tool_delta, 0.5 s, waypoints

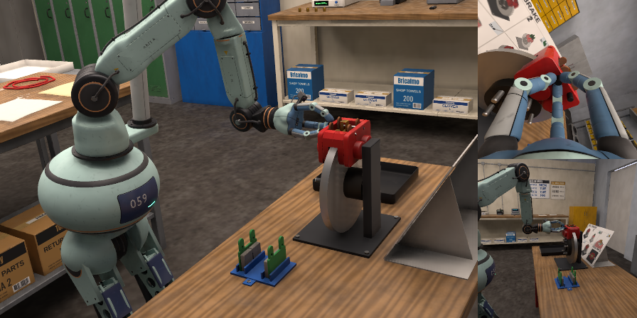R 184 469 1401, 82 0 -57, -49 -50 -71, 9, tips 0 -11 147, 11 7 147, -12 7 147. Base. Camera 749, -3 36 93, 100 10 0

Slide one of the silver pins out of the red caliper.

R500502493500500500491t500516490i479488485m522488485 B499500500
